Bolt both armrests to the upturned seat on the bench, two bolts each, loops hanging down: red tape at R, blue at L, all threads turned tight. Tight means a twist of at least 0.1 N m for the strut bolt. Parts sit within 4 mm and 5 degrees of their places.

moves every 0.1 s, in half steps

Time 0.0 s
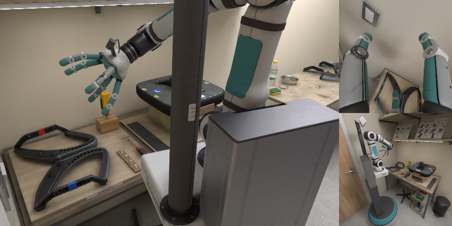C528 R440570423428547449457528586158t500410647i585472647m553573647r447573647l415472647e548499388

R502498500
Ri502499499l498499499
Ri510497495l490497495
Ri519494489l481494489
Ri518494489l482494489
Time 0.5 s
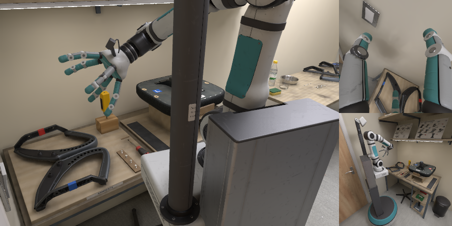C528 R440570423428547449457528586158t500410647i597468641m553573647r447573647l403468641e548499388

Ri516495489l484495489
Ri512496490l488496490
hold
Ri505499496l495499496
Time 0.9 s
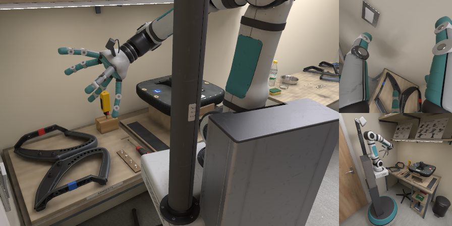C528 R440570423428547449457528586158t500410647i611464630m553573647r447573647l389464630e548499388

Ri502500499l498500499
Ri501500500l499500500 B497499501
B489496505
B479493510
